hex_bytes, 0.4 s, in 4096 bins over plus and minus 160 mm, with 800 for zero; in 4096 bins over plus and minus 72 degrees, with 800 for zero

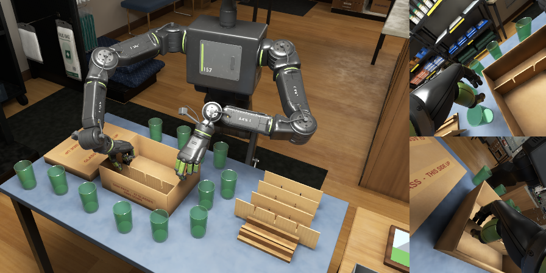R -274 901 1025, 14 99 -3, 49 -5 87, 17, tips 15 31 125, 24 63 125, 6 63 125, -10 40 66, -22 39 59. L -38 828 909, -8 100 -6, 53 9 85, 20, tips 15 -29 124, 23 -64 125, 6 -65 125, -10 -40 66, -21 -39 59. Base. Camera 981, 2 60 80, 100 -3 0

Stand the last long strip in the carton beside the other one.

7FB8027FF800800800D3A80080080080080080080080080080080080080080080027D8D47C77F17EB7F7CAC800800800800800800800800800800800800800800800800800800
